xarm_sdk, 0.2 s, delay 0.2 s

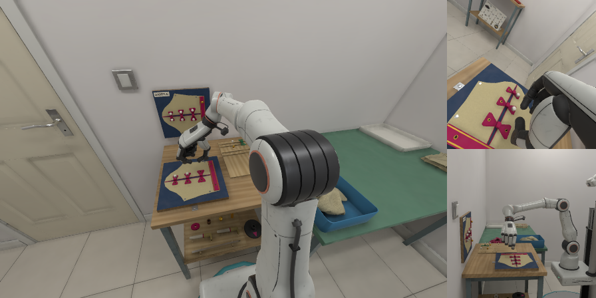R 559 143 92, 1 0 -100, 2 100 0, 9, tips 24 45 154, 26 88 156, 9 62 104, -14 55 90, -31 56 79. Base. Head -14 37. Camera 26 136 553, 78 -19 -60, -24 -97 0
arm.set_servo_cartesian([558.6, 142.6, 91.9, 180.0, 0.6, 178.6])
arm.set_gripper_position(53)
arm.move_thumb(24.2, 45.2, 154.4)
arm.move_index(25.5, 88.1, 156.4)
arm.move_middle(9.0, 62.0, 104.2)
arm.move_ring(-14.0, 55.3, 90.3)
arm.move_little(-30.9, 56.1, 79.2)
base.move(0.0, 0.0, 0.0)
head.move(-13.6, 36.6)

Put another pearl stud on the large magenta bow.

arm.set_servo_cartesian([551.5, 24.2, 100.5, 180.2, -0.1, 176.5])
arm.set_gripper_position(63)
arm.move_thumb(24.2, 44.3, 154.6)
arm.move_index(24.9, 89.6, 156.2)
arm.move_middle(8.8, 62.0, 105.4)
arm.move_ring(-14.0, 56.7, 92.9)
arm.move_little(-30.4, 56.2, 83.0)
base.move(0.0, 0.1, 0.0)
